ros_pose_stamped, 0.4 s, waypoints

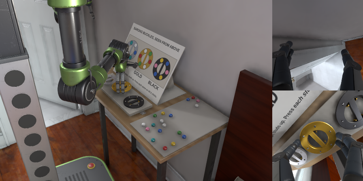R 345 58 53, 0 0 -100, -48 -88 0, 95, tips 0 -56 145, 12 56 147, -12 56 146. L 452 762 259, 41 63 -66, -16 -66 -73, 126, tips 0 75 145, 12 -74 147, -12 -74 147. Base. Camera -102 -991 749, 38 75 -54, 89 -45 -1
right_pose: {position: {x: 0.3448, y: 0.0583, z: 0.0532}, orientation: {x: -0.969, y: 0.248, z: 0.000, w: 0.000}}
right_gripper: {position: 0.0945}
right_thumb: {thumb_x: 0.0000, thumb_y: -0.0557, thumb_z: 0.1454}
right_index: {index_x: 0.0115, index_y: 0.0561, index_z: 0.1466}
right_middle: {middle_x: -0.0115, middle_y: 0.0558, middle_z: 0.1465}
left_pose: {position: {x: 0.4517, y: 0.7616, z: 0.2593}, orientation: {x: -0.897, y: 0.159, z: -0.164, w: 0.378}}
left_gripper: {position: 0.1261}
left_thumb: {thumb_x: 0.0000, thumb_y: 0.0752, thumb_z: 0.1454}
left_index: {index_x: 0.0115, index_y: -0.0741, index_z: 0.1465}
left_middle: {middle_x: -0.0115, middle_y: -0.0741, middle_z: 0.1465}
base: {forward: 0.0000, left: 0.0000, turn_left: 0.000}

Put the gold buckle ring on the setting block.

right_pose: {position: {x: 0.3369, y: 0.0614, z: 0.0388}, orientation: {x: -0.969, y: 0.248, z: 0.000, w: 0.000}}
right_gripper: {position: 0.0796}
right_thumb: {thumb_x: 0.0000, thumb_y: -0.0480, thumb_z: 0.1461}
right_index: {index_x: 0.0115, index_y: 0.0502, index_z: 0.1473}
right_middle: {middle_x: -0.0115, middle_y: 0.0506, middle_z: 0.1471}
left_pose: {position: {x: 0.4515, y: 0.7616, z: 0.2594}, orientation: {x: -0.897, y: 0.159, z: -0.164, w: 0.378}}
base: {forward: -0.0002, left: -0.0002, turn_left: 0.000}
